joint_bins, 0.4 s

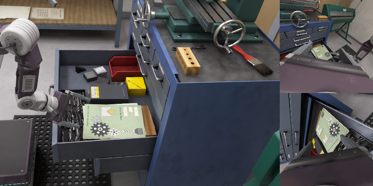R joints 20 57 135 146 63 58, 483 -202 188, 77 25 -59, -38 -55 -74, 110. L joints 14 -12 125 72 54 82, 430 72 568, 62 -64 -45, -71 -70 3, 110. Torso joints 479. Camera 444 -1098 1078, 23 73 -64, 97 -19 13

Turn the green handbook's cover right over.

117 142 116 144 123 151 255 128 128 128 128 128 128 255 128
